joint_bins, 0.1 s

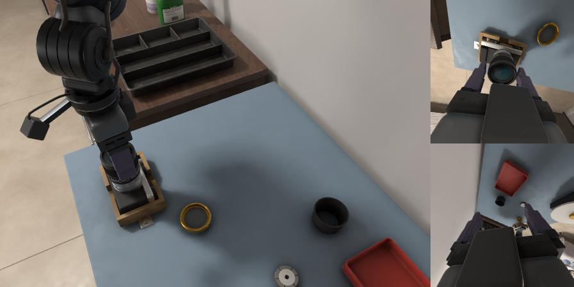R joints 46 39 -51 80 -72 -6 165, 530 -172 217, 7 53 -85, -78 -50 -37, 94. L joints 12 61 -58 124 -69 -47 137, 216 270 120, 0 0 -100, 7 -100 0, 68. Torso joints 590. Base. Camera 212 -117 552, 28 59 -76, 89 -45 -1

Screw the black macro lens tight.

128 128 128 128 128 128 128 255 128 128 128 128 128 128 124 134 128 128 128 128
